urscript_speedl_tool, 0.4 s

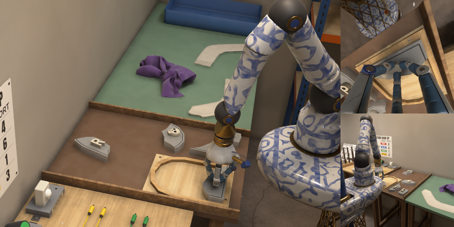R 236 1033 1295, 2 100 5, -95 3 -31, 12, tips 0 -14 146, 12 6 147, -13 7 146. Base. Camera 1083, 5 53 85, 100 -9 0

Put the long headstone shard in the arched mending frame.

speedl(in_tool([0.001, 0.001, 0.002, 0.03, 0.02, 0.00]), a=5)
rq_move(223)
set_thumb([0.000, -0.028, 0.009])
set_index([0.030, 0.019, 0.013])
set_middle([-0.025, 0.017, 0.010])
set_base([0.000, 0.000, 0.000])
